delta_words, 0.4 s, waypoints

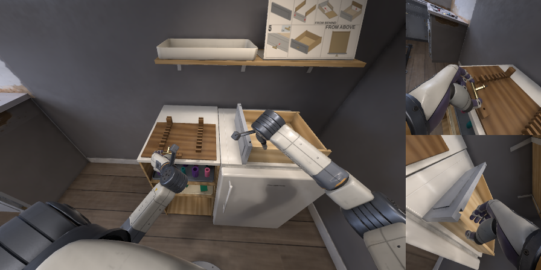R 267 442 423, 42 91 -2, 5 0 100, 29, tips 15 25 125, 21 69 126, 4 69 125, -13 69 122, -27 71 109. L -171 517 430, 14 54 83, 98 4 -19, 28, tips 15 -18 124, 15 -77 125, 6 -45 63, -10 -41 57, -22 -41 51. Base. Head 22 43. Camera 574, 0 68 73, 100 0 0

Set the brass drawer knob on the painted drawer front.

R right 0 close 1t500500500r501500500l500500500 L right 27 up 49 away 24 tipnear 5 cw 16 tipleft 5 close 15t501483497i502518497m500500500r499499499l500500500 B500500500
